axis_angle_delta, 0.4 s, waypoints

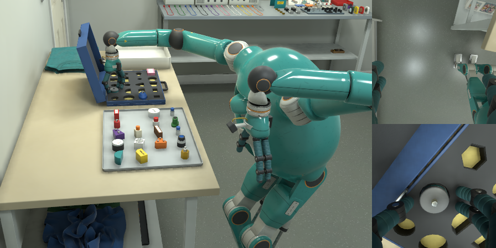R 541 -554 42, -1 -1 -100, -80 -60 2, 55, tips 0 -36 145, 12 37 147, -12 37 147. L 325 425 212, 1 0 -100, 0 -100 0, 126, tips 0 75 145, 12 -74 147, -12 -74 147. Base. Camera 812 1285 827, -29 -84 -46, -95 31 4

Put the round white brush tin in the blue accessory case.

right position: -1.4 3.2 3.5; rotation: -0.07 -0.86 -0.51 0.1; gripper: 5.8; thumb: 0.0 -0.3 0.0; index: 0.0 0.0 0.0; middle: 0.0 0.0 0.0
left position: 0.0 0.0 0.0
base: 0.0 0.0 0.0
